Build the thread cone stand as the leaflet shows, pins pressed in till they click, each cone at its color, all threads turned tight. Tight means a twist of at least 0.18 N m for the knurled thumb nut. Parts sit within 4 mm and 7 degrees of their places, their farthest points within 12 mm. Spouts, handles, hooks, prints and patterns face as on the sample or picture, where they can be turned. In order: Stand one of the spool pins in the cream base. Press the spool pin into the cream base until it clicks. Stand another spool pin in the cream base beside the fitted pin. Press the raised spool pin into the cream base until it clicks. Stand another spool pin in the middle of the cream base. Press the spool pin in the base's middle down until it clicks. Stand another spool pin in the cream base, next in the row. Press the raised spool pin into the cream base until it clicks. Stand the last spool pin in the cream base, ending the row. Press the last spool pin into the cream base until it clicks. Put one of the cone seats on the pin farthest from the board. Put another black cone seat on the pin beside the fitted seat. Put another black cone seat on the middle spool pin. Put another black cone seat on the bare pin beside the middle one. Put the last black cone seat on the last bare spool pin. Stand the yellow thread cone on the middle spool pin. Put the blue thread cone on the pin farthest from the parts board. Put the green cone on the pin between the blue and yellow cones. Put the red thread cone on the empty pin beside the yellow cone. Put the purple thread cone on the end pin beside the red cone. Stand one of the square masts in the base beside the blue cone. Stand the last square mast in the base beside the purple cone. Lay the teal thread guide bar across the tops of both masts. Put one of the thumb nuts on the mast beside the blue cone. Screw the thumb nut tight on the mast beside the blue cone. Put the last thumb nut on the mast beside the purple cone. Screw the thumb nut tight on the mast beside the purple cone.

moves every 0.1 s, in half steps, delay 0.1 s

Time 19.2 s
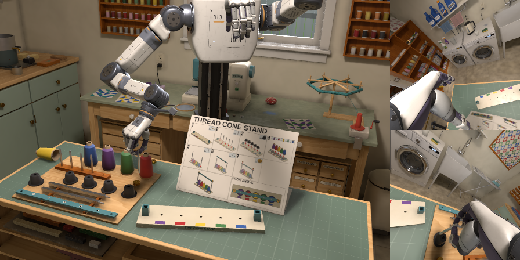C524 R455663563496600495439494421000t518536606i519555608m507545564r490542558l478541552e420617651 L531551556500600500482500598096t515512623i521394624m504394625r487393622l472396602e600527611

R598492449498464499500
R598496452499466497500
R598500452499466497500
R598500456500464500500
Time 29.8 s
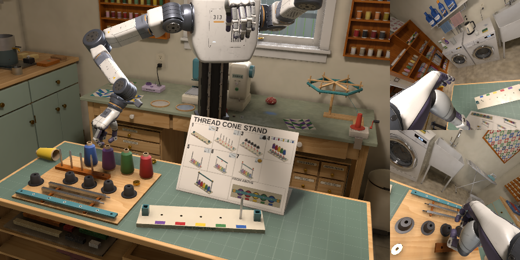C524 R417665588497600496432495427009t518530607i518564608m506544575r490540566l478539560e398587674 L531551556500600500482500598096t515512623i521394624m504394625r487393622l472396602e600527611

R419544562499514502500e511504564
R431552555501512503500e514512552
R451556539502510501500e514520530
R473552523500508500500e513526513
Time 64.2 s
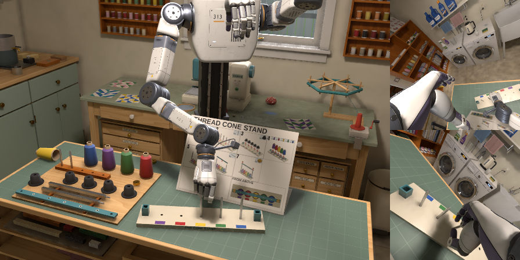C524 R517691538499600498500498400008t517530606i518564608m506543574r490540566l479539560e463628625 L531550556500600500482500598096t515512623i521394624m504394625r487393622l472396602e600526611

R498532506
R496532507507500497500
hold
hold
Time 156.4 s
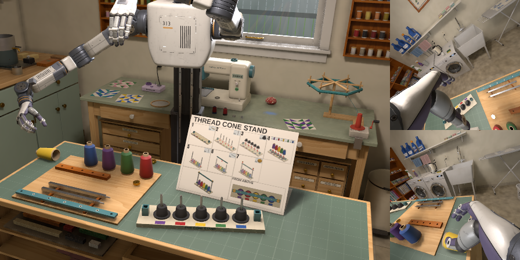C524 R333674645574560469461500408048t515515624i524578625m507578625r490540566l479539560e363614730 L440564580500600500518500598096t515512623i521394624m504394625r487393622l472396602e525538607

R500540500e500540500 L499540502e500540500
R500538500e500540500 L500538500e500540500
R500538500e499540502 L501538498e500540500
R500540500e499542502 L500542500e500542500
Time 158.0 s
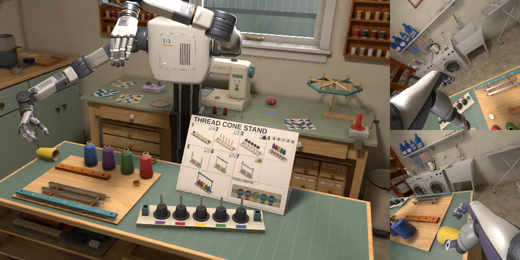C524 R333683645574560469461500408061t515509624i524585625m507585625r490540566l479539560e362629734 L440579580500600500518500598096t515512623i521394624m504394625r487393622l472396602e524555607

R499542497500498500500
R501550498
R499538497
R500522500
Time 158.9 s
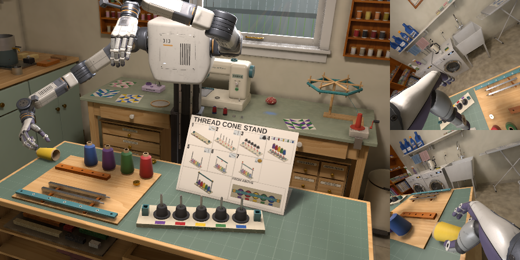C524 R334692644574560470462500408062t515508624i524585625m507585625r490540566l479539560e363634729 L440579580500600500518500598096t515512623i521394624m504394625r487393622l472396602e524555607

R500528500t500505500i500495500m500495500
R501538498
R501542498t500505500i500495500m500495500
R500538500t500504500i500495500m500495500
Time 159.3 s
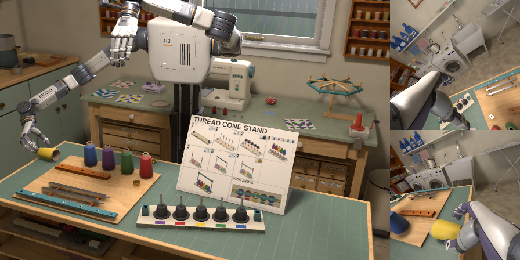C524 R334697644574560470462500408055t515511624i524581625m507581625r490540566l479539560e364636726 L440579580500600500518500598096t515512623i521394624m504394625r487393622l472396602e524555607

R500528500t500504500i500495500m500495500
R502516501t500504500i500495500m500495500
Rt500504500i500495500m500495500
Rt500504500i499500500m500495500
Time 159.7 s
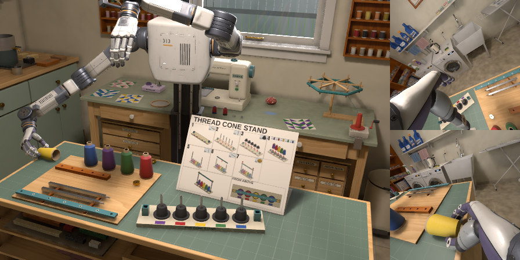C524 R334703644574560470462500408044t515516625i524576625m507575625r490540566l479539560e366640722 L440579580500600500518500598096t515512623i521394624m504394625r487393622l472396602e524555607

Rt500499500i500501500m500495500
Rt500506499i500496499m500498499r500500499l500500499
Rt500514498i500493499m500496498r500500497l501500497
Rt501520497i499491499m499494498
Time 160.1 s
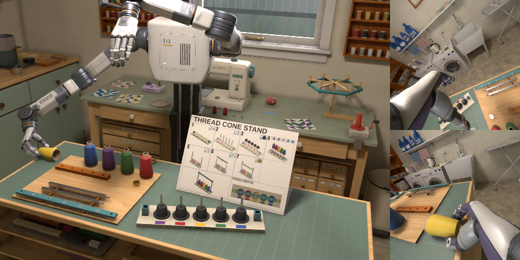C524 R334703644574560470462500408043t515516625i524574625m507572625r490540566l478539560e366640722 L440579580500600500518500598096t515512623i521394624m504394625r487393622l472396602e524555607

Rt501518497r500500497l501501497
R500498500t502518497i499490499m500491498r500500497l501501497
R498488499i499489498r500500497e496490509
R498478499r500500497l500500498e494484517
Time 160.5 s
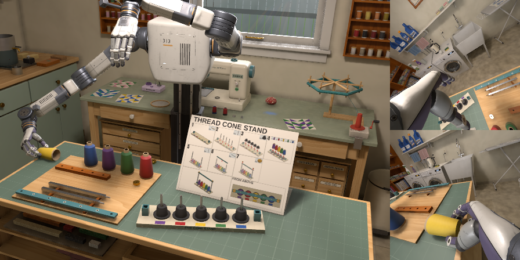C524 R334703644574560470462500408040t515518625i524574626m506573625r490540562l479540556e366640722 L440579580500600500518500598096t515512623i521394624m504394625r487393622l472396602e524555607

R499474502e494484520
R502476501t502518496r500501497l500500498e495488518
R500486500e498492511
Re501496503
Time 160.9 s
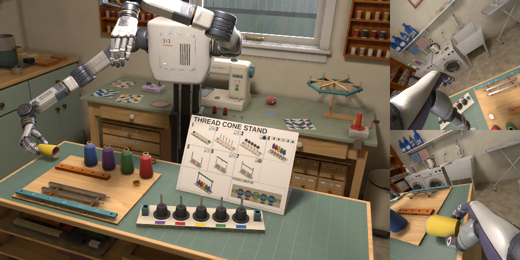C524 R334698644574560470462500408040t515518625i524573626m507572625r490540559l479540553e364637726 L440579580500600500518500598096t515512623i521394624m504394625r487393622l472396602e524556607

Rr499501499l500501499
R500500500
R502498501
R502490501r500501499l500501499e501492503 L500492500e500492500
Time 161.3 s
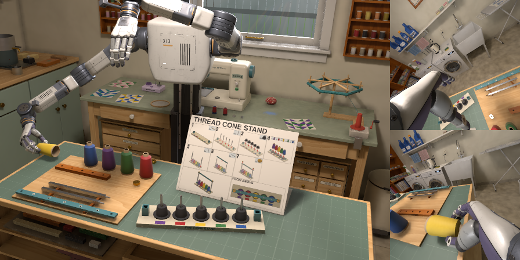C524 R333698644574560470462500408040t515518624i524573626m507572625r490541557l478541552e364636726 L440579580500600500518500598096t515512623i521394624m504394625r487393622l472396602e524555607

R500478500e502478501 L500478500e500478500
R500464500e500464500 L501464503e500464500
R500454500e500456504 L501452503e499456502
R500448500e498454506 L502448501e499454502
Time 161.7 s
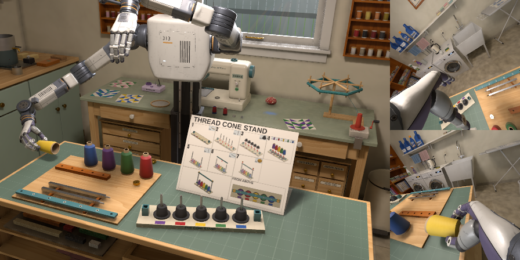C524 R334693644574560470462500408040t515518624i524573626m507572625r490542556l478542551e364632726 L440575580500600500518500598096t515512623i521394624m504394625r487393622l472396602e524551608

R500454500e500458504 L500456500e499458502
R500462500e501462503 L500462500e500462500
R500466500e502464501 L498464499e500464500
R500464500e502464501 L501464498e501464498
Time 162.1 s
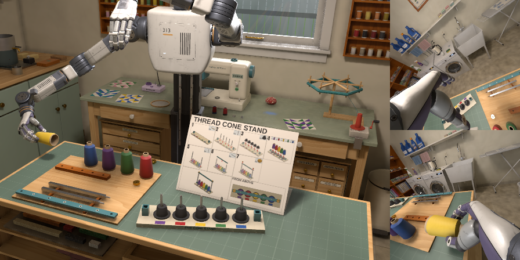C524 R334683644574560470462500408040t515518624i524573626m507572625r490542556l478542551e364623727 L440565580500600500518500598096t515512623i521394624m504394625r487393622l472396602e524542608

R500464500e503464499 L500464500e501464498
R500462500e501462498 L502464501e501464498
R500462500e500460500 L500462500e500462500
R500462500e500462500 L500462500e500462500
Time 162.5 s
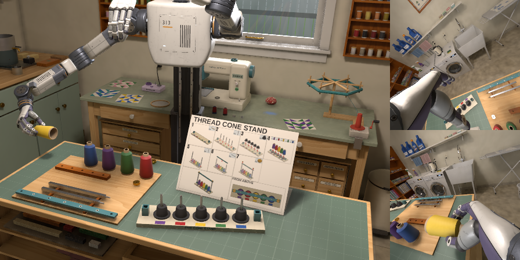C524 R334675644574560470462500408040t515518624i524573626m507572625r490542556l478542551e364615727 L440557580500600500518500598096t515512623i521394624m504394625r487393622l472396602e524534608

R500468500e502466497 L500468500e501464498
R500480500e503474492 L500482500e502474497
Re503488495
hold
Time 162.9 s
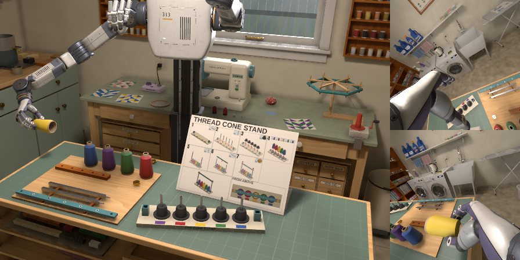C524 R334669644574560470462500408040t515518624i524573626m507572625r490542556l478542551e364607726 L440550580500600500518500598096t515512623i521394624m504394625r487393622l472396602e524527608

hold
hold
hold
Rt503518497r500501500 B500503503
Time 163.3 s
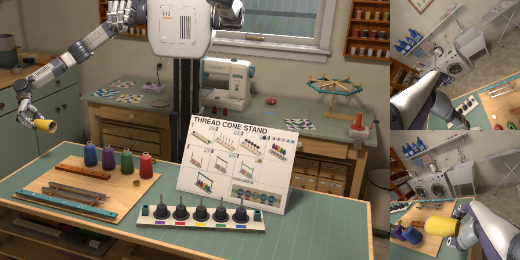C524 R334669644574560470462500408040t515518624i524573626m507572625r490542556l478542551e364607726 L440551580500600500518500598096t515512623i521394624m504394625r487393622l472396602e524527607

B502512512
B505525525
B507539539
L521500490 B510549549
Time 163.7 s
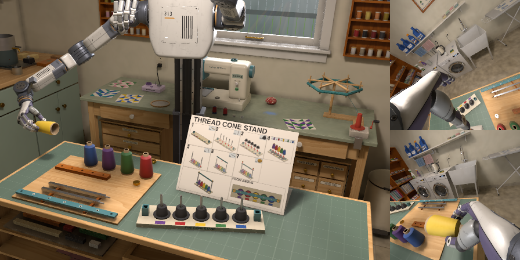C524 R340670637575560472465500406040t515518624i524573626m507572625r490543556l478542551e369607719 L447550577501600500515500599096t515512623i521394624m504394625r487393622l472396602e533526607

B514555555
B517558558
R499500502500502500500 B518555557
B519549552
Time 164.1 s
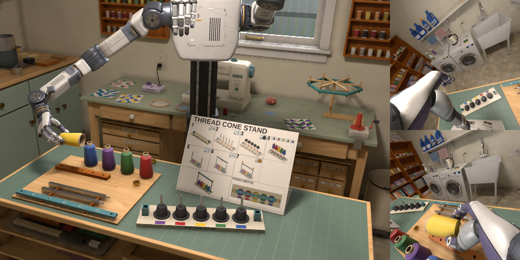C524 R378668604578560485481500402040t516518625i524573626m507572625r490543556l478542551e391607690 L495551562500600500498500600096t515512623i521394624m504394625r487393622l472396602e572526607

B517539543
B513528531
B508515518
R491502503498500499500
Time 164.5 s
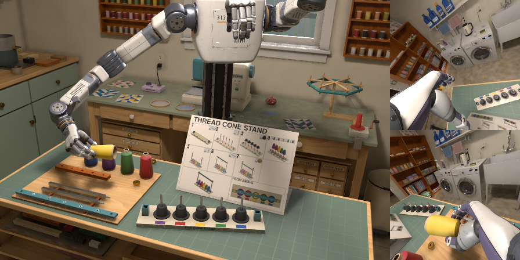C524 R412668580579561495494501400040t516518625i524573626m507572625r490543556l478542551e413607668 L534551554499600500485500599096t515512623i521394624m504394625r487393622l472396602e603526608

hold
hold
hold
hold
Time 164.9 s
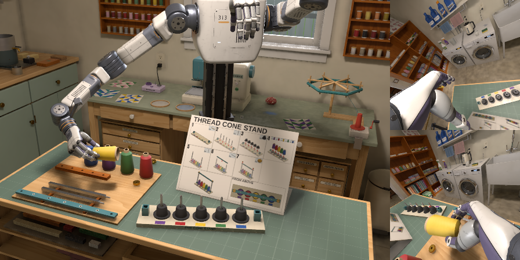C524 R412669579580560496495500400040t516518625i524573626m507572625r490543556l478542551e414607666 L533550554500600500484500599096t515512623i521394624m504394625r487393622l472396602e605526609

hold
hold
hold
hold
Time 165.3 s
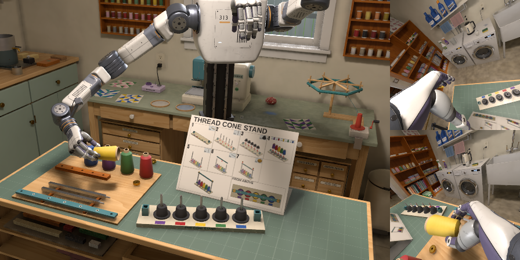C524 R413669578580560496495500400040t516518625i524573626m507572625r490543556l478542551e414608666 L535551553500600500484500599096t515512623i521394624m504394625r487393622l472396602e605526609

hold
R504482500496496502500
R512460503492492505500
R526440512487488508500
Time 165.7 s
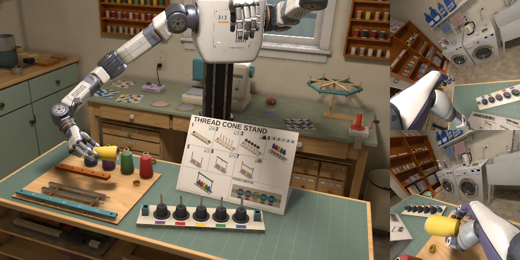C524 R413668579579561496496499400040t516518625i524573626m507572625r490543556l478542551e414607667 L534550554500600500484500599096t515512623i521394624m504394625r487393622l472396602e605526609

R541430522481482511500
R555430526477478514500
R562436526475478513500e495480556
R566444524475478513500
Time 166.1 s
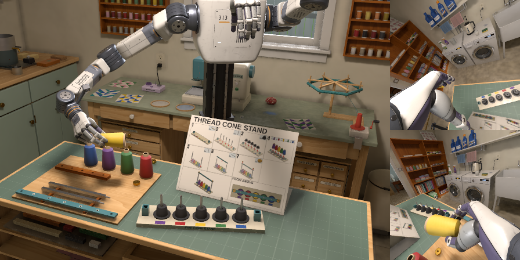C524 R421654582574567497509486401040t516518625i524573626m507572625r490543556l478542551e411602678 L534550554500600500484500599096t515512623i521394624m504394625r487393622l472396602e605526609

R569448519475476513500
R571454512477476514500
R568460509476476515500e504498517
R565462502474476514500e500498507
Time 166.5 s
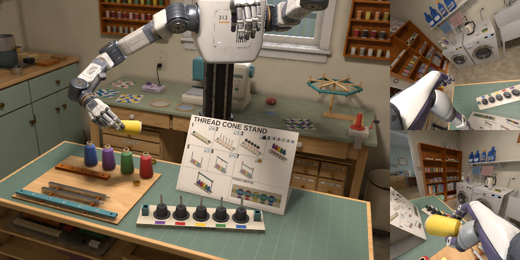C524 R435643586567574497528471408040t516517625i524573626m507572625r490543556l478542551e411600686 L535550554500600500484500599096t515512623i521394624m504394625r487393622l472396602e605526609

R566466498475476513500e499500497
R563468491477478514500
R562472485477478514500
R560474482475476513500
